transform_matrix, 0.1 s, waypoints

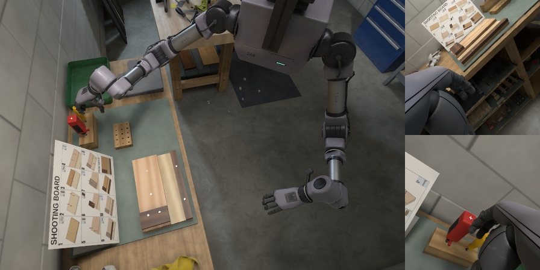R 480 -636 280, 0 -5 -100, 44 -90 5, 67, tips 15 6 124, 24 87 125, 5 88 126, -14 88 121, -37 88 109. L 488 249 161, 0 0 -100, -47 88 0, 88, tips 15 5 124, 25 -98 126, 5 -98 125, -15 -99 122, -38 -94 107. Base. Camera 831 33 1109, -46 -18 -87, -40 92 2
right matrix: 0.897 0.442 0.004 0.480 0.441 -0.896 -0.049 -0.636 -0.018 0.046 -0.999 0.280; gripper: 0.067; thumb: 0.015 0.006 0.124; index: 0.024 0.087 0.125; middle: 0.005 0.088 0.126; ring: -0.014 0.088 0.121; little: -0.037 0.088 0.109
left matrix: -0.884 -0.467 -0.001 0.488 -0.467 0.884 -0.002 0.249 0.002 -0.002 -1.000 0.161; gripper: 0.088; thumb: 0.015 0.005 0.124; index: 0.025 -0.098 0.126; middle: 0.005 -0.098 0.125; ring: -0.015 -0.099 0.122; little: -0.038 -0.094 0.107
base: 0.000 0.000 0.000

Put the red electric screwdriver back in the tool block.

done
